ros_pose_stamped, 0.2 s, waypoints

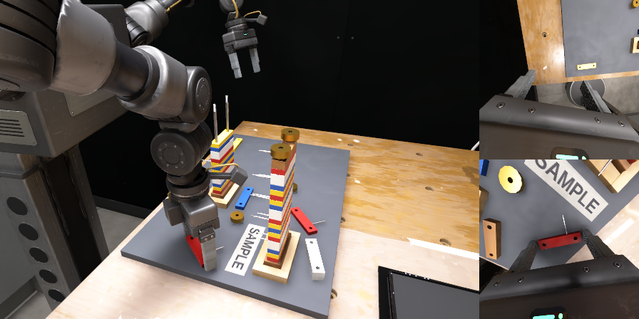R 447 -234 31, 4 3 -100, 66 -75 0, 89. L 425 347 219, 27 -13 -96, -44 -90 0, 89. Base. Camera 612 -628 436, -19 86 -48, 98 21 -1
right_pose: {position: {x: 0.4470, y: -0.2344, z: 0.0306}, orientation: {x: -0.935, y: -0.355, z: -0.023, w: 0.008}}
right_gripper: {position: 0.0888}
left_pose: {position: {x: 0.4255, y: 0.3472, z: 0.2191}, orientation: {x: 0.964, y: -0.221, z: 0.146, w: 0.034}}
left_gripper: {position: 0.0889}
base: {forward: 0.0000, left: 0.0000, turn_left: 0.000}

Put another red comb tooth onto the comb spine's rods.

right_pose: {position: {x: 0.4473, y: -0.2332, z: 0.0469}, orientation: {x: -0.937, y: -0.349, z: -0.024, w: 0.010}}
right_gripper: {position: 0.0678}
left_pose: {position: {x: 0.4256, y: 0.3472, z: 0.2186}, orientation: {x: 0.964, y: -0.221, z: 0.146, w: 0.034}}
base: {forward: 0.0004, left: 0.0000, turn_left: 0.001}
